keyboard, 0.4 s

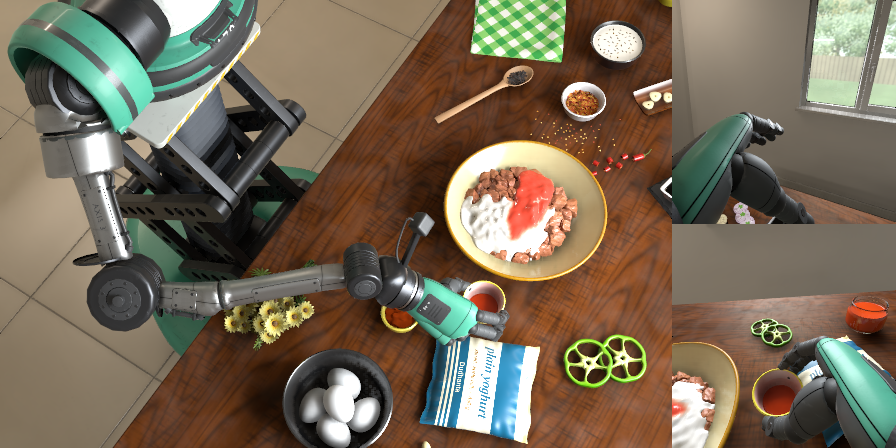R 147 1320 579, 51 76 40, 64 -3 -76, 54, tips 15 11 124, 23 81 125, 6 79 125, -9 41 57, -21 41 52. L 248 902 866, 37 59 -72, -90 43 -11, 96, tips 15 12 123, 21 -106 124, 4 -106 125, -13 -107 122, -28 -104 102. Camera 1383, -5 88 48, 100 5 0

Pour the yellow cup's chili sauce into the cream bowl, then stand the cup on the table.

R> d12 r52 w25 k2 q15 x15 ring -1 1 0 little -1 1 -2
